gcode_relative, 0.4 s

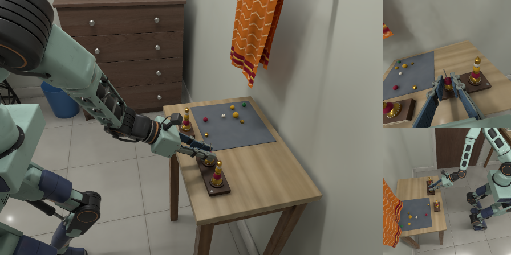R 590 5 62, 84 7 -54, 10 -99 2, 22. Base. Camera 441 -561 653, 13 75 -65, 99 -13 5

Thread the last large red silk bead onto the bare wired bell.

G91 G1 X0.5 Y0.1 Z-3.2 A0.0 B0.2 C0.0 S36.3
